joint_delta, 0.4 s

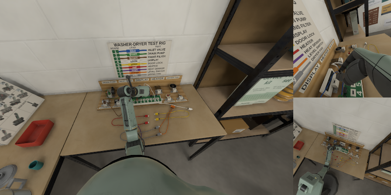R joints 3 27 106 -43 -92 105, 724 -181 967, 76 -16 -63, -28 -96 -10, 1, tips 24 42 149, 21 70 151, 8 54 76, -13 52 67. Torso joints 535. Base. Head -17 46. Camera 107 -24 1516, 67 -20 -72, -29 -96 0

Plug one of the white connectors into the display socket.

R503532407502499500499t499525491i504474489m500500500r500500500 B500500500
